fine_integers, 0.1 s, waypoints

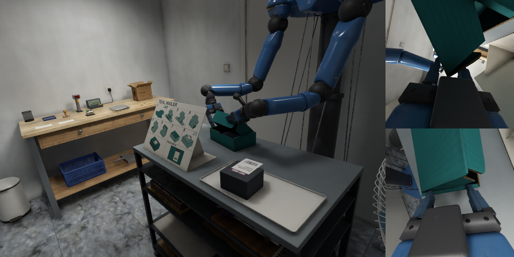R 508 -225 83, -3 54 -84, 100 6 0, 82. L 526 -56 170, -1 -93 -37, 98 6 -18, 44. Base. Camera 1144 865 500, -37 -87 -33, -90 42 -9
50803,-22488,8331,-18366,-19464,-5385,8173,52646,-5565,17025,13706,16438,-11304,4414,0,0,0

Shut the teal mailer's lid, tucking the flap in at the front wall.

50652,-22304,7144,-18507,-19406,-5201,8201,53856,-5554,13889,11922,18796,-13121,4401,0,-1,4
